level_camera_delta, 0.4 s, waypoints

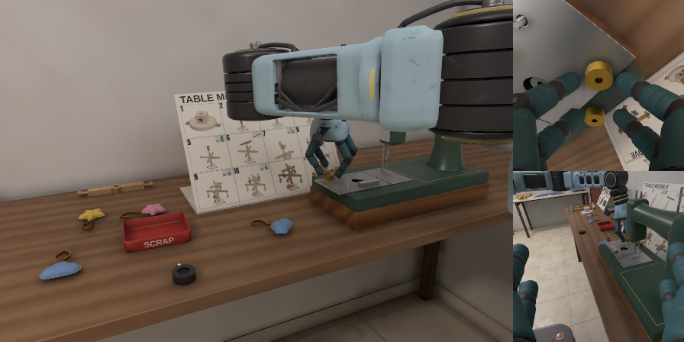R 631 105 782, -99 7 -14, -14 9 99, 112, tips 19 -66 131, 19 66 131, -19 66 131, -19 -66 131. L 171 270 833, 12 97 22, -87 0 49, 28, tips 19 22 131, 19 -22 131, -19 -22 131, -19 22 131. Camera 370, -1 31 95, 100 2 0

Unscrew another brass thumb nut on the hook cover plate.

R500501500 L508504492501579499476t500495499i500508499m500508499r500492499
